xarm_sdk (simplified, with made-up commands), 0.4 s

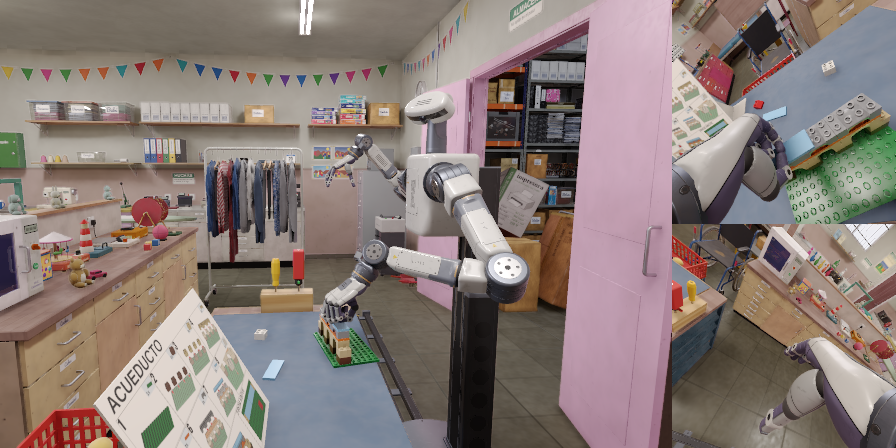R 336 -479 451, 0 0 -100, 100 0 0, 96, tips 15 -12 123, 21 106 124, 4 106 125, -13 107 122, -28 104 102. L 407 340 98, -1 -1 -100, -98 -21 1, 0, tips 17 -40 101, 20 -53 101, 7 -44 69, -10 -40 61, -21 -40 55. Base. Camera 491 1399 522, -7 -99 -13, -100 7 0
right.set_servo_cartesian([335.9, -479.0, 450.9, 179.8, -0.1, 90.0])
right.set_gripper_position(850)
right.move_thumb(14.9, -12.0, 123.1)
right.move_index(21.1, 105.6, 124.2)
right.move_middle(3.9, 106.3, 125.3)
right.move_ring(-12.6, 106.7, 121.6)
right.move_little(-28.2, 104.4, 102.2)
left.set_servo_cartesian([406.8, 339.6, 97.9, 179.4, -0.6, -77.7])
left.set_gripper_position(0)
left.move_thumb(17.0, -40.3, 101.1)
left.move_index(19.9, -53.0, 101.2)
left.move_middle(6.6, -43.6, 68.7)
left.move_ring(-9.5, -40.2, 60.8)
left.move_little(-21.2, -39.6, 54.8)
base.move(0.0, 0.0, 0.0)

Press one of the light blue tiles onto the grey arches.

right.set_servo_cartesian([339.4, -476.9, 451.2, 180.0, 0.0, 90.0])
left.set_servo_cartesian([434.8, 351.7, 119.9, 177.9, -0.3, -81.0])
left.set_gripper_position(210)
left.move_thumb(16.4, -19.8, 107.0)
left.move_index(16.8, -75.1, 107.3)
left.move_middle(6.6, -43.5, 71.9)
left.move_ring(-9.5, -40.1, 65.0)
left.move_little(-20.9, -39.5, 60.1)
base.move(0.0, 0.1, 0.0)
